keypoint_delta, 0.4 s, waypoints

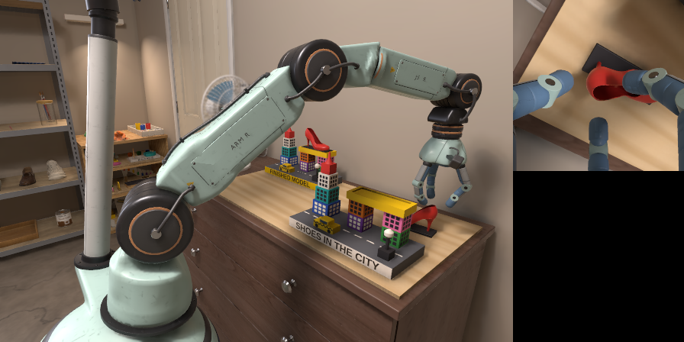R 428 288 673, 0 100 0, -70 0 71, 47, tips 0 -32 147, 27 15 146, -27 16 147. Base. Camera 1275, 0 30 95, 100 1 0

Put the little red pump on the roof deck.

R501536506475501523522501477t500514500i488493500m513493500 B500500500
